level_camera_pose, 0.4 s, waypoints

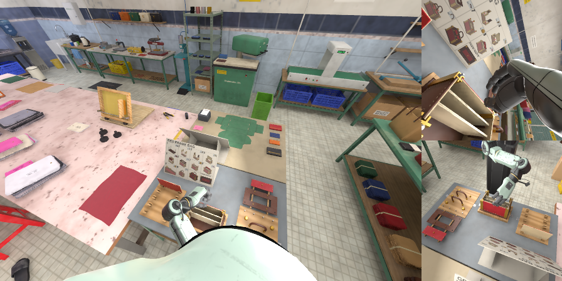R -29 837 319, 49 87 -5, 33 -13 93, 22, tips 19 36 149, 31 76 150, 8 77 150, -13 49 80. Base. Head 23 46. Camera 1011, 0 72 70, 100 0 0
R493709330549587495533487593022t500500500i500500500m500500500r500500500 B500500500 E500500

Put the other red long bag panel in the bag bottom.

R459707350539592498533488594022r500500499
